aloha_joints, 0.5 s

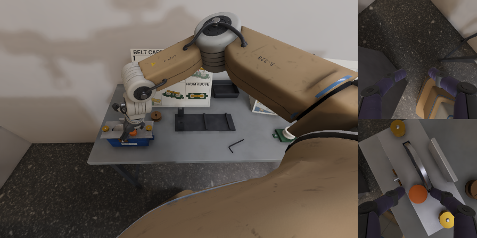R joints 94 1 -112 86 -54 -13 -128, 450 -10 943, 32 22 -92, 54 -84 -1, 41, tips 0 -29 146, 0 29 147. L joints 119 71 -119 131 -79 -15 -98, 350 432 1021, 32 14 -94, 41 -91 0, 36, tips 0 27 146, 0 -26 146. Torso joints 579. Base. Head -29 53. Camera 83 -33 1440, 53 -29 -80, -48 -88 0
[2.075, 1.231, -2.083, 2.281, -1.387, -0.259, -1.704, 0.29, 0.000, 0.027, 0.146, 0.000, -0.026, 0.146, 1.634, 0.025, -1.947, 1.507, -0.947, -0.236, -2.239, 0.33, 0.000, -0.029, 0.146, 0.000, 0.029, 0.147, 0.579, 0.000, 0.000, 0.000, -0.499, 0.920]

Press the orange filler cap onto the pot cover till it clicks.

[2.075, 1.231, -2.083, 2.282, -1.387, -0.259, -1.703, 0.29, 0.000, 0.027, 0.146, 0.000, -0.026, 0.146, 1.724, 0.075, -1.890, 1.598, -1.034, -0.186, -2.163, 0.34, 0.000, -0.032, 0.146, 0.000, 0.032, 0.147, 0.579, 0.000, 0.000, 0.000, -0.499, 0.920]
